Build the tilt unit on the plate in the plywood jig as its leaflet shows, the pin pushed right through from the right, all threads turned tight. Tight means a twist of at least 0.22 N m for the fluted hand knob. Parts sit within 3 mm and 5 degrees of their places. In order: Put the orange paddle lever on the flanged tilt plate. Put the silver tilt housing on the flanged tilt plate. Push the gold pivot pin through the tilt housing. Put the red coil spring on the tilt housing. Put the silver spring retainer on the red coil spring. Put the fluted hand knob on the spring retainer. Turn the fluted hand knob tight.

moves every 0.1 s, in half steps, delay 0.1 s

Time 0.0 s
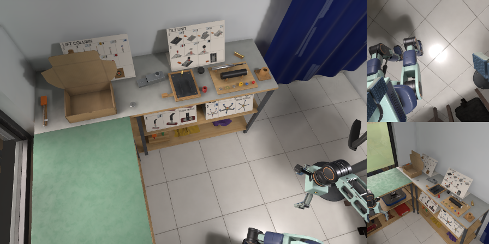C562 R650763308500600499527501596138e678675227

hold
B501499500
B505497500
B510494500
B515491500
B520488500
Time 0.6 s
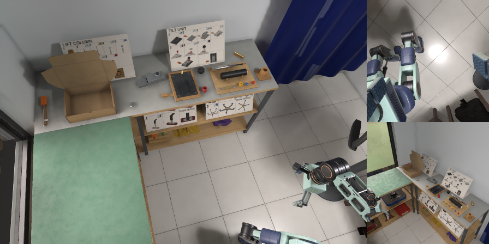C562 R647763311499600499527501596138e675675230

B525484500
B530481500
B534479500
B538477500
B542474500
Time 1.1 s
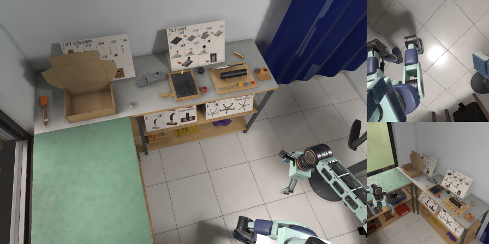C562 R633763326499600499527501596138e661675245

B545472500
B548470500
B551468500
B555466500
B557465500
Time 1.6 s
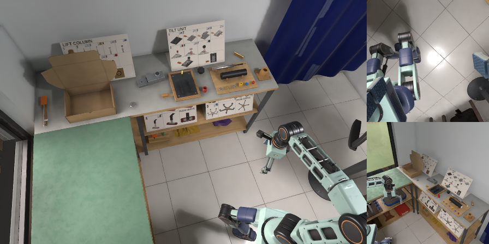C562 R612763350499600499527501596138e640675269

B558465500
B559464500
B561462500
B563461500
B563461500
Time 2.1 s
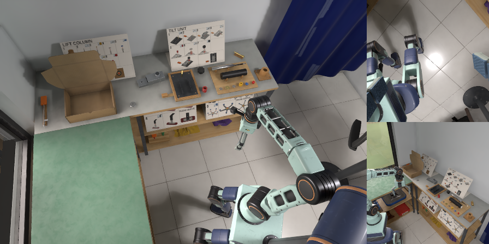C562 R586763378499600499527501596138e613675297

B563461500
B562462500
B560463500
B559463500
B559463500
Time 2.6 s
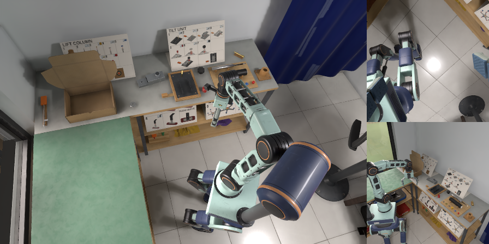C562 R559763407499600499527501596138e587675326

B557465500
B554467500
B550469500
B548470500
B545472500
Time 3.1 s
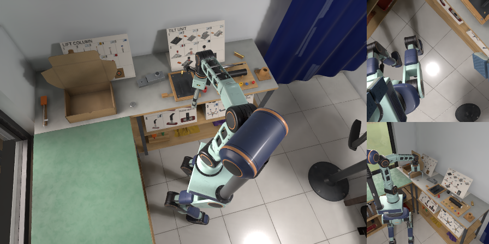C562 R536763432500600499527501596138e564675351

B541475500
B536478500
B532480500
B528482500
B524485500
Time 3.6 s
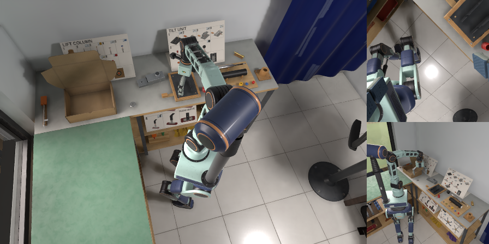C562 R520763449500600499527501596138e548675368

B519488500
B514491500
B509494500
B505498500
hold
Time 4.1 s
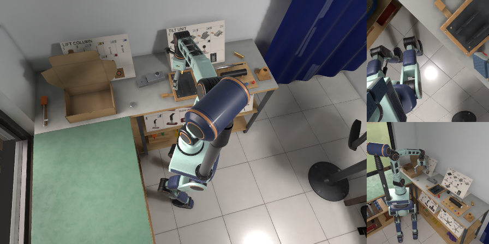C562 R515763455500600499527501596138e543675374

hold
hold
hold
hold
hold
B507497500
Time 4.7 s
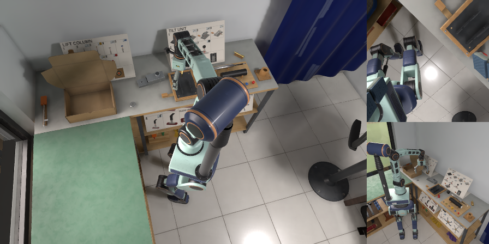C562 R515763455500600499527501596138e543675374

B519490500
B533483500
B541479500
B539480500
B529485500
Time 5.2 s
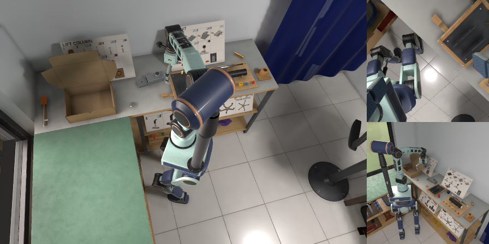C562 R501763468500600499527501596138e529675386

B514493500
hold
hold
hold
hold
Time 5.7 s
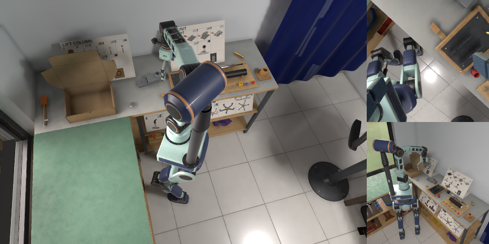C562 R499763470500600499527501596138e526675389

hold
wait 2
R494502501500502500500
R482502503501506502500
R466504508502512504500
R452508510501518506500
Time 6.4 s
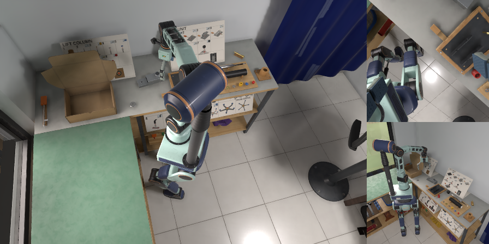C562 R496764471499600500530501595138e525675390

R437510511501524508500
R422512511500528511500
R408516509499534513500
R397518507498538516500
R386520503496542517500
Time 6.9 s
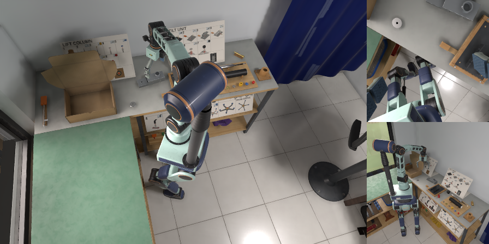C562 R475767473490600500555505584138e517675397

R375524497493546518500
R365526490490552522500
R362528483487554521500
R359530475483556520500
R354534469477560523500
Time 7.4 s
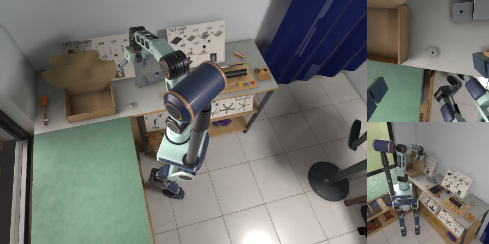C562 R440774471475597499585523548138e504677404

R357536461474562522500
R362536452471564519500
R363538443466564517500e448518520
R372538439463564516500e450520519
R385538438462562514500e452520514
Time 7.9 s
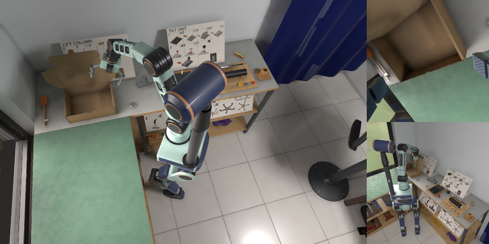C562 R403784458459591493590540485138e488682410

R390538431460560513500e450522510
R400538434461558510500e452522510
R412538435459556506500e455524506
R426536438463550505500e458522505
R435534443465546504500e465522504
